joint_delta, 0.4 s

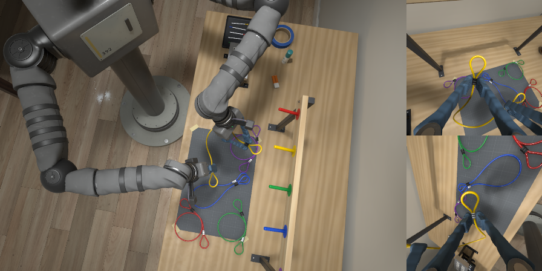R joints 82 27 -89 85 -110 69 -117, 619 -2 161, 17 44 -88, -39 -79 -47, 11. L joints 101 31 -106 108 -152 99 68, 625 147 246, 58 19 -79, 29 -96 -1, 11. Camera 664 -66 1208, -15 11 -98, 61 79 0

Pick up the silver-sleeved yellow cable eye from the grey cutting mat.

R513506511507481428374489 L641450419535489520642489
